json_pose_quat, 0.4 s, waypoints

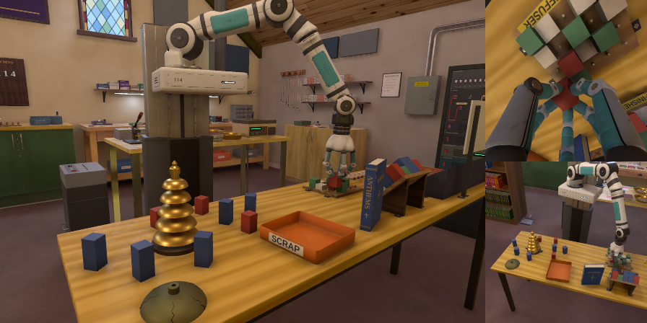R 365 498 806, -2 -1 -100, 98 20 -2, 26, tips 0 -23 146, 21 -7 145, 9 18 144, -9 18 144, -20 -6 146. Camera 1189 -279 1055, -89 41 -19, 42 91 2
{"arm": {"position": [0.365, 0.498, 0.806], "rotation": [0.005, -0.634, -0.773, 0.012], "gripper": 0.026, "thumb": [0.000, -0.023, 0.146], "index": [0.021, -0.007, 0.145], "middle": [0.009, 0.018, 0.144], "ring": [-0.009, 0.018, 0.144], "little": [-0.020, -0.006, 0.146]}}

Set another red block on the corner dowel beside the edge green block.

{"arm": {"position": [0.365, 0.498, 0.779], "rotation": [0.005, -0.634, -0.773, 0.011], "gripper": 0.011, "thumb": [0.000, 0.005, 0.128], "index": [-0.014, 0.004, 0.117], "middle": [0.011, -0.013, 0.128], "ring": [-0.012, -0.013, 0.128], "little": [0.016, 0.004, 0.116]}}
